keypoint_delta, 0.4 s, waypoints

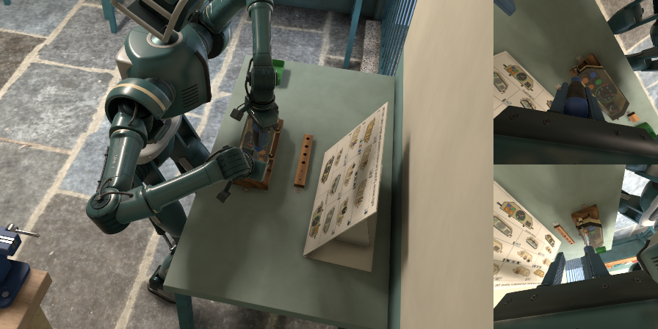R 42 1006 911, 24 74 62, -93 -1 36, 42. L 64 1029 1046, 0 100 0, -43 0 90, 29. Base. Camera 1256, 2 74 68, 100 -3 0

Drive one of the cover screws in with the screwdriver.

R500500500500500500500501500 L500504499513499474488499526 B500500500
